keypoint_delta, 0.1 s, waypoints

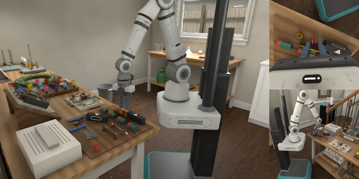R -56 410 889, -1 100 -1, 93 1 -36, 25. Base. Camera 459, 0 33 94, 100 0 0

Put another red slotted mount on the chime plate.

R500518500500501500500500500 B501500500
